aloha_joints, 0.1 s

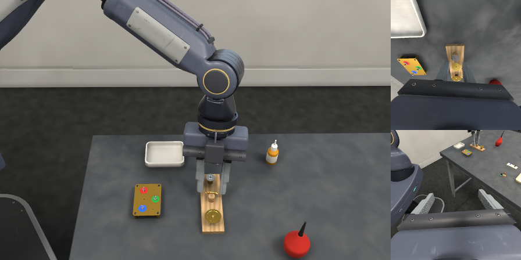R joints -5 35 -2 88 38 74 61, 468 -28 159, -22 80 -55, 96 29 4, 110. L joints 52 36 17 70 -8 59 -80, 486 533 30, 24 -21 -95, 66 75 0, 32. Torso joints 425. Camera 833 235 667, -55 41 -73, 58 82 2
[0.902, 0.633, 0.291, 1.222, -0.132, 1.034, -1.396, 0.29, -0.086, 0.619, -0.029, 1.535, 0.664, 1.289, 1.072, 1.00, 0.425]

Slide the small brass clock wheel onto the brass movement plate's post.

[0.902, 0.636, 0.290, 1.223, -0.134, 1.029, -1.396, 0.29, -0.086, 0.620, -0.029, 1.535, 0.664, 1.289, 1.072, 1.00, 0.425]
